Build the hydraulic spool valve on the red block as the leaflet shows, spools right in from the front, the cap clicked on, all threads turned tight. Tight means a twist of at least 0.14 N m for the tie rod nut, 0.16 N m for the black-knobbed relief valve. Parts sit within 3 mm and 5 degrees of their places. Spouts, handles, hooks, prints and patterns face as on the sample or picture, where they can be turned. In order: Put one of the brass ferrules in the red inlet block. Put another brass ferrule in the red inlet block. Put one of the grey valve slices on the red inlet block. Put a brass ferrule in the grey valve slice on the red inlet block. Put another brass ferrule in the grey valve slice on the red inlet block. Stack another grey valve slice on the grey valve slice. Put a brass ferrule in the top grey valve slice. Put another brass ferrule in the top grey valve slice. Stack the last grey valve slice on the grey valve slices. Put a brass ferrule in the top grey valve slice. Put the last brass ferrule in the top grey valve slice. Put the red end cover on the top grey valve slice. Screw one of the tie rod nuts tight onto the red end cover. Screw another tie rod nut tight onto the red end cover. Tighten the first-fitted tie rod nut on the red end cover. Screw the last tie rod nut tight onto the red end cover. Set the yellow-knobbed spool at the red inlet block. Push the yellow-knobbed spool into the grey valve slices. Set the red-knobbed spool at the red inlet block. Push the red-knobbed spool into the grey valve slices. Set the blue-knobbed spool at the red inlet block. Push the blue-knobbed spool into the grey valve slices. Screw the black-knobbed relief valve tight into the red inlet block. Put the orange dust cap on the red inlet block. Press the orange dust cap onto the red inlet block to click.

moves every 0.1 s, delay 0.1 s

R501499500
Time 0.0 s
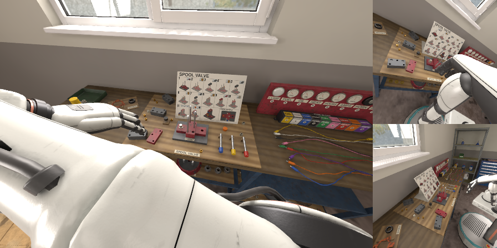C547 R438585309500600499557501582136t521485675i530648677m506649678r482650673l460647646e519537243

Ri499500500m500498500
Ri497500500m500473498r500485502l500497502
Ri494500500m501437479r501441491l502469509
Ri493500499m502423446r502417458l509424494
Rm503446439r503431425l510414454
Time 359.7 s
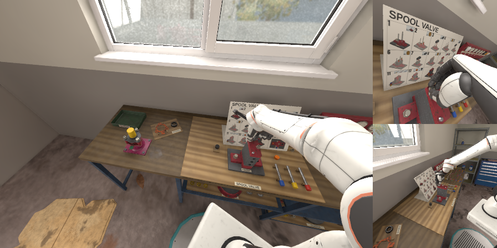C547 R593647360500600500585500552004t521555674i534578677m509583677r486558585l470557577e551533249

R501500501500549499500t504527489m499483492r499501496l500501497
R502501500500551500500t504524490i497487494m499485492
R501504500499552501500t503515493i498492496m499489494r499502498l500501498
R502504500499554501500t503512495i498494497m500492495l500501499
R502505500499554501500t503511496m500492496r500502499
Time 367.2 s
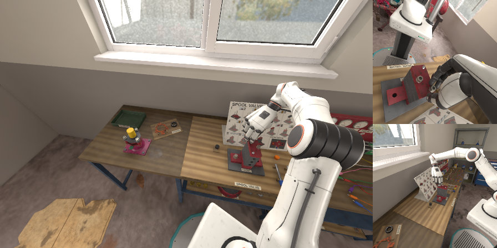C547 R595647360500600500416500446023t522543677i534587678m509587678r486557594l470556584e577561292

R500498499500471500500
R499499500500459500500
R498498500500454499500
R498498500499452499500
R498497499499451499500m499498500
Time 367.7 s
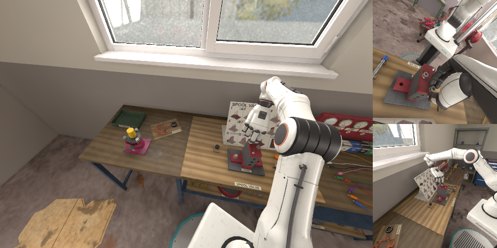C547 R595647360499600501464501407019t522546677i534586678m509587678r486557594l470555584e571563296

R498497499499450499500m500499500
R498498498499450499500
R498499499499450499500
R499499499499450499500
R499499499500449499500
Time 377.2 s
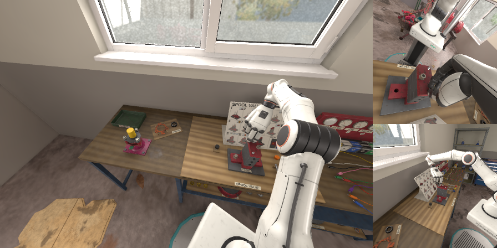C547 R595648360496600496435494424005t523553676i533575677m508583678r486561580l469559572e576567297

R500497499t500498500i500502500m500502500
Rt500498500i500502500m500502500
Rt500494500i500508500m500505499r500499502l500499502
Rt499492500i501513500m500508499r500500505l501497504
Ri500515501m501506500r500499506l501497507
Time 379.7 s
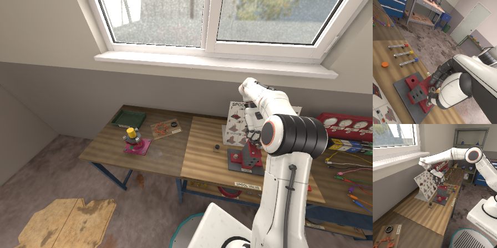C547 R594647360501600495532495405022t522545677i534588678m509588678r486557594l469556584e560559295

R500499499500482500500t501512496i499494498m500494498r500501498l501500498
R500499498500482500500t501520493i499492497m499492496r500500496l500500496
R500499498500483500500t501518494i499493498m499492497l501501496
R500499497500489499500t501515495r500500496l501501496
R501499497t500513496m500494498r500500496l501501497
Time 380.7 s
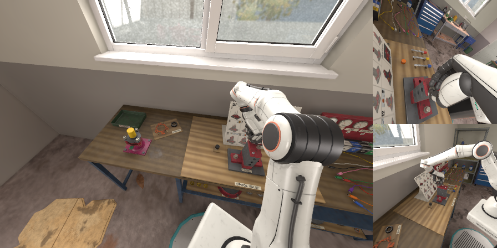C547 R594648361503600495565494424006t523554675i533580676m508583676r486558583l469558575e555552288

R502500497500513500500t501531486i498489496m499485493r500502498l500501498
R502502497500515500500t501531487i498488496m499484493r500502498
R502504496500516500500t503525489i499492497m499484492r500502499
R502505497500516501500t504522490
R502505498500516501500t504523489i498492496
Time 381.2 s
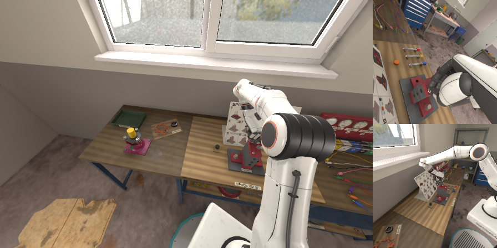C547 R594647361503600496548495413000t521563672i532575675m508580676r486560580l469559572e557555292

R502505498499516500500r499501499
R502505497499515500500i498492497
R501505497500510500500
hold
hold
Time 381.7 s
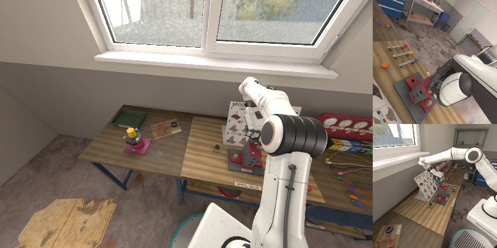C547 R594646361501600495526495404000t519563672i532574674m508581676r485561579l469559572e561560296

R501504497t506522491
R501502497t505512496i499498499m500492496r500499502l501499502
Rt503494502i501508502m501502500r500498505l501498505
Rt503482504i501515503m501508501r501495510l502496509
R501502497t503479505i501515503m501510502r500497511l501497509
Rt503476505
Rt502480504m500503501r500501504
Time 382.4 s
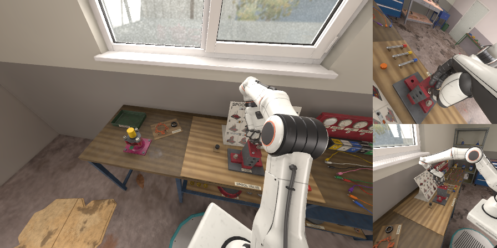C547 R594646361501600495526495403012t521554674i533588677m509588677r486556589l470555581e561560296

Rt500496500l500500502
Rt499504500i500499500r500500501
Rm500499500
R500499499500499500500
R499499499500494500500
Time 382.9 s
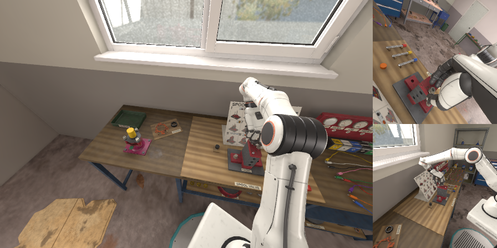C547 R594647360501600495525495403028t521541677i533590678m509591678r486557594l469555585e561560296

R498499500500488500500t500504499i500498500m500497499
R499499499500486500500t500506499i500499500m500498499l501500499
R499500499500485500500t501514497i500495499m500494498r500501497l501501497
R499500499500485500500t500502500i500499500m500499500r500501500l501500500
R499500498500485500500t501508498i499495499m500496499r500500498l500501499
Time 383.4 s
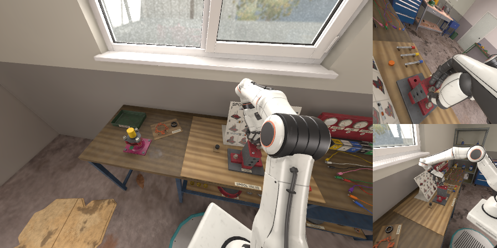C547 R594647361502600495544495410017t522549676i533588678m509587677r486557593l470555584e558557293

R500500498500485500500t499493501i500501500m500502501r500499502l500500502
R500500498500487500500t499495501m500502501
R500499499500492500500t499493502i501502501m500503502
Rt500498501m500501501
hold
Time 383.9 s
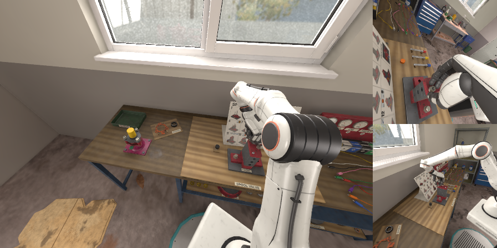C547 R593648361503600495564495424020t521546677i533587678m509587678r486557594l470556585e555552289

Rt500505500i500498500m500496500
Rt500507500i500495500m500494500
R501500498i500495500m500498500
Rt500502500i500499500m500497499
Rt501506498i499498499m500495498r500501498l501500498
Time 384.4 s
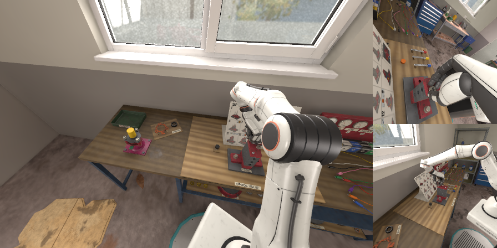C547 R594648361503600495564494424012t521551677i534583678m509585679r486557594l470556585e555552289

Rt501514495i499495498m499491496r500500496l501500496
R500500498501502500500t502521492i498491497m499488495r500500496
R500500498501508500500t503529488i498488495m499484492r500500496l501501496
R501499498500514500500t502523491i498491496m500487494r500500496l501501496
R502499498500517500500t502526490i498489496m500486494r500500496
R502499498500517500500r500501496l500501497
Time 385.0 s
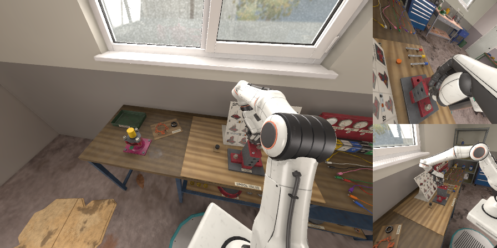C547 R594648361502600495553494415006t521554676i533580677m509583678r486557587l470557578e556554291

R501500498501511500500t505530488i497488496m499483493r500501496l500501497
Rt507534485i497487495m498481491r500501496l500501497
R500500498500501500500t508536484i497487494m498480490r499501497l500501497
Rr499501497
Rm500482491r499502498l500501498
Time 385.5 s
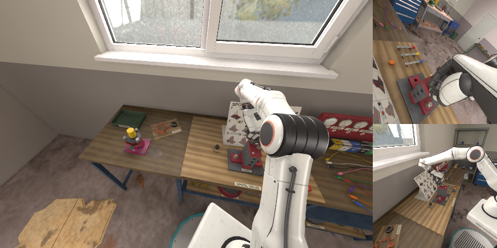C547 R594648361502600494541494409004t519555675i533578676m507582678r486558582l469558574e558558294

R500499497501501500500
R501500497501506500500
R501500497501511500500r500502499
R501500498500513500500
R501500497500512500500
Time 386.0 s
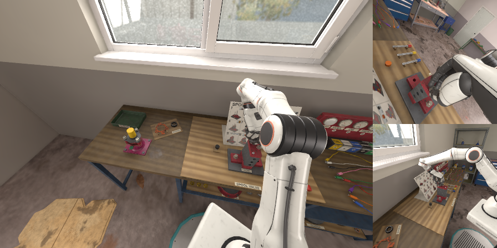C547 R594648361501600495532494405004t518555675i534578676m508583678r486560580l469559572e559559295

R500500497501508500500t511535484m500481491
hold
hold
hold
R500500497500506499500t513535484
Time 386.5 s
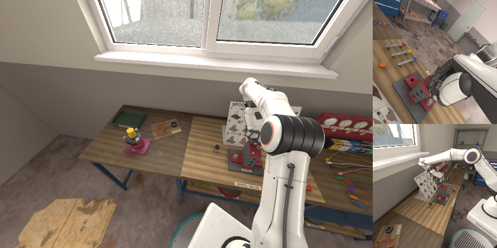C547 R594648361500600494524494403004t517555675i534577676m509583678r486561579l469559572e561561297

R500500497501510499500
R500501497501507499500
R500501497
hold
hold
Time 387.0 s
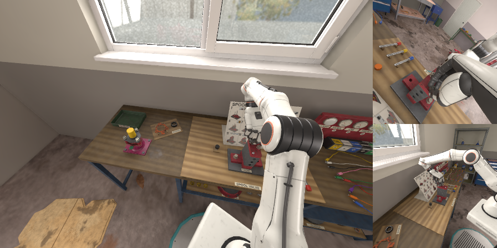C547 R594648361500600494515494401004t520555675i534578676m509583678r486561579l469559572e562563298

R501500497501507500500t511535484i496486494
R501500497501514500500
R501500498500516500500
R501500498500515499500
R501500497501509499500
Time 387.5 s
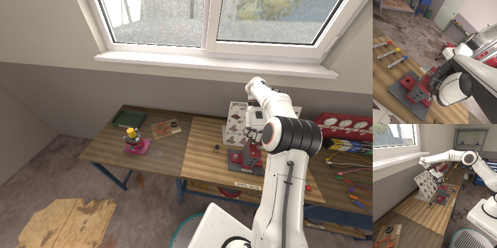C547 R594648361499600494497494400005t520555675i534579676m509583678r486561579l469559572e565565299

hold
R500500497500501500500
hold
hold
R501500497501508500500
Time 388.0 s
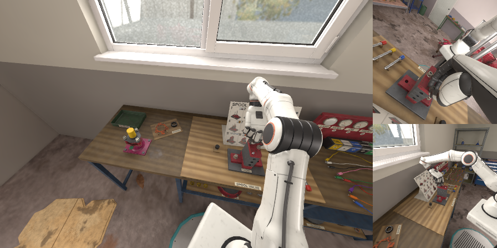C547 R594648361499600494492494400004t520555675i534579676m509583678r486561579l469559572e566566300

R501500497501515500500
R501500498500517500500t512535484i496485494m498480490
R501500498500518500500
R501500498500518500500
R500500498500516500500
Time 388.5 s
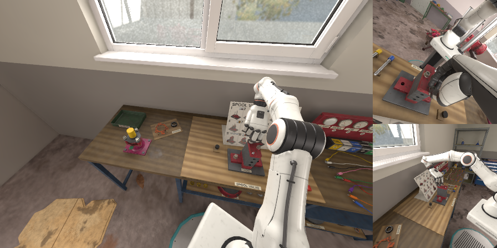C547 R594648361498600495466494406004t520555675i534579676m508582678r486561579l469559572e570568300

R500500498501510500500
R500500498501505500500
hold
hold
R500499498500508500500
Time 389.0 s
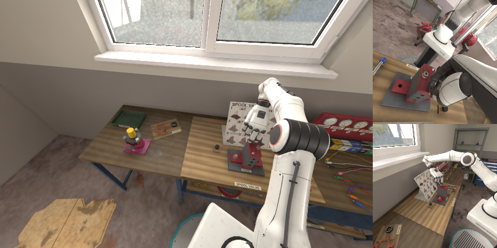C547 R594648361497600495455494411004t520555675i534579676m508582678r486561579l468559572e572569300

R500499498500516500500
R500499498501519500500
R500499498501520500500
R500499499501520500500
R500499499501518500500t515535484l501500500
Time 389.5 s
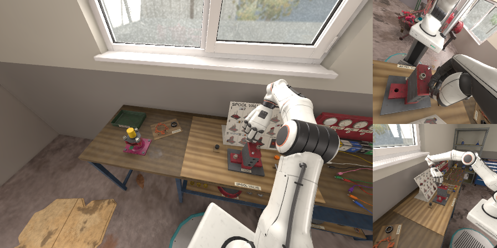C547 R595648360496600496432494427004t518555675i534578676m508583678r486561579l468559572e576568298

R500499499501512500500
hold
hold
R499500499500507499500
R500500499500511499500
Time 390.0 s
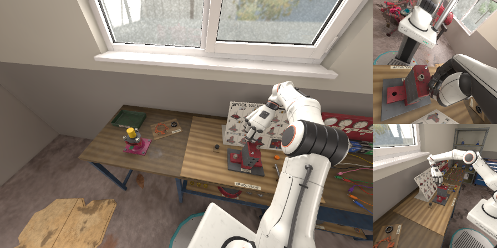C547 R595648360495600497422494437004t518555675i534578676m508583678r486561579l468559572e578566296

R500500499501509500500
R500500499501504500500t516535484m500478489l501500500
hold
hold
R500499499t512527489i497489495m499483492l501500500
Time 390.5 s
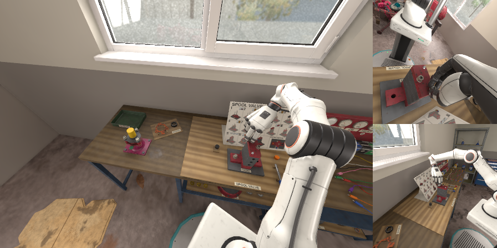C547 R595648360495600497417494445004t519555675i534578676m509584678r486561579l468559572e578565294

R500498499t504509498i499496499m499494498l501500500
Rt500499500i500501500m499500500l501500500
Rt500499500m500501500l501500500
Rt500499500i500502500m500502500l501500500
Rt500498500i500502500m500502500l501500500
Rt501493499i500507500m501505499r500499502l501499502
Rt502491500i500511501m501507499r500498507l502498506
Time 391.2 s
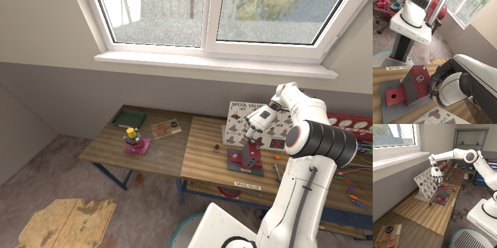C547 R595648360495600497417494445010t519553676i535580676m508587679r486561579l467559572e578564294

Rt502492501i500513501m501505499r500496506l502496505
R500499499i499507501m501500500r500498508l502499506
R500498499i499500501m500497500r500500505l501500504
R500492498r500501505l501500505
R500486498500498500500i500497500r500500503l500500502
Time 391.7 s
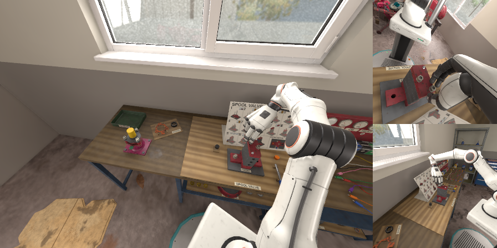C547 R595647361495600497417495445028t521543677i534593678m509591678r486558589l470556580e578564294

R501488497500492500500r500500503l500500503
R501495496500486500500r500499502
R501499496500483500500
R501500495499482500500
R501500495499481499500
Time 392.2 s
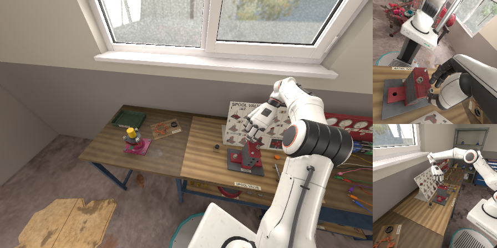C547 R595643360495600498428495431026t521543677i534590678m509590678r486557593l469556584e577565295

R501500496499480499500
R501499495499481500500
R501500495499481500500
R502500494499481500500
R501499495500481499500
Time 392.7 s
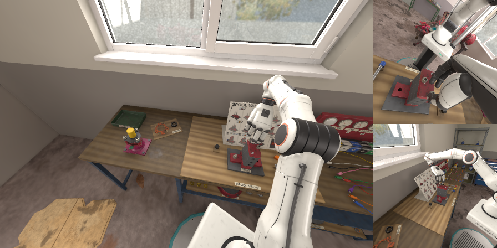C547 R596643358497600496457495410026t521543677i534590678m509590678r486557593l469556584e572565297

R501499495500481499500
R501499495499481499500
R502499495499481500500
R501499495500481500500
R501499495500481500500
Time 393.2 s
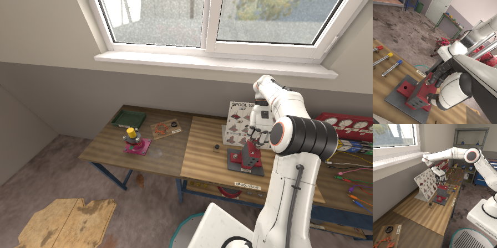C547 R597643356499600495492495400026t521543677i534590678m509590678r486557593l469556584e567561295

R501498495500481499500
R501498495500481499500
R501499495500481500500
R501499495500481500500
R501498495500482499500
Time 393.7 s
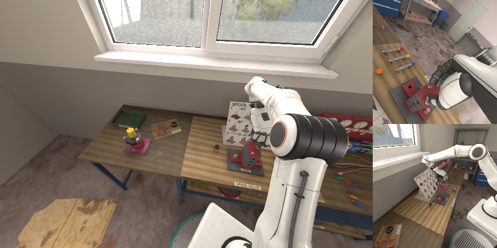C547 R598643354500600495528495404026t521543677i534590678m509590678r486557593l469556584e561554290

R501498495500481499500
R501498495500481499500
R502499494500481500500
R502499494500481500500
R501498495500482499500
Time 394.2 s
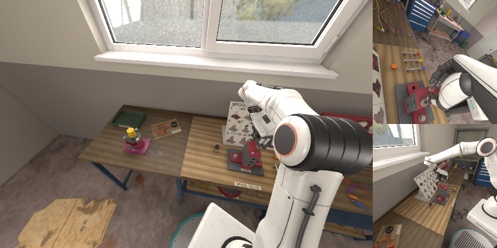C547 R598643352502600496560495420026t521543677i534590678m509590678r486557593l469556584e556547282

R501498495500482499500
R501498495500481500500
R501498494500481500500
R501498494500481500500
R501499495500482500500
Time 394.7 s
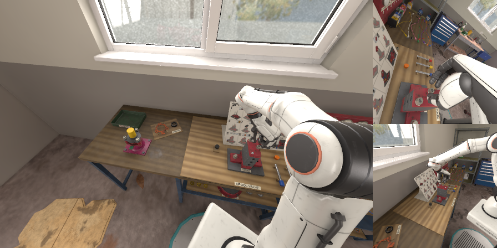C547 R599643350504600497584495447026t521543677i534590678m509590678r486557593l469556584e553540271

R501500496501485500500
R501502496501490499500
R501507497500495499500
R501511498500498500500
R501508499
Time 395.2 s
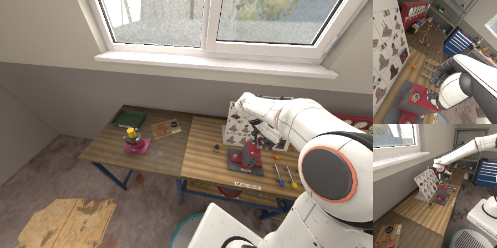C547 R600645349505600498595495468026t521543677i534590678m509590678r486557593l469556584e552537264

hold
R500499499
hold
Rt501503500i500498500m500498500
R499500498500501500500t501504499
R497501498t502516496i499493498m500493498r500500497l501500497
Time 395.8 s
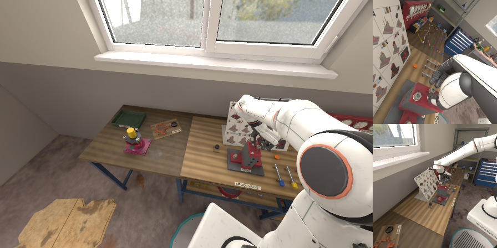C547 R600647349505600498595495469024t521544677i534589678m509589678r486557593l469556584e552537264

R498501498500502500500t500503500i500499500m500499500r499500500l501500500
R499501498t501511497i499494498m500495498r500500498l501500498
R500501499t501510497i499495499m500494498r500500496l501501496
Rt500503499i500498500m500498499l501501496
Rt499497501i500502501m500499500r500500496l501501496
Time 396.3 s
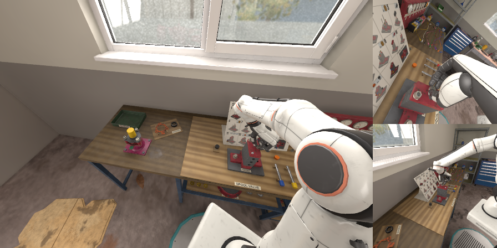C547 R599648349505600497594495466008t522554674i533582676m509585677r486557589l470556580e552538265

Rt500502499i500499500m500497499r500501496l500501497
Rt501512496i499495498m499493497r500501496l500500497
Rt502523491i498489496m499488495r499501496l500501497
Rt503525490i498489496m499487495r499501497l500501497
R501500499500501500500t502519493i499493498m500490496r499501497l500501497
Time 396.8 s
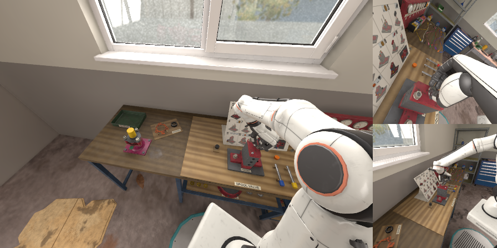C547 R599648349505600497594495467006t522555674i532581676m508584676r486558583l470558575e552538265

Ri499493498m500490496r500502497l500501498
R501501498501505500500t502520492i499492497m500489495l500501498
R501501499501511500500t503524490i498490496m499487494r500502498
R501501499500516500500t503528489i498489496m499485494
R501501499500518500500t503529487i498488495m499484493
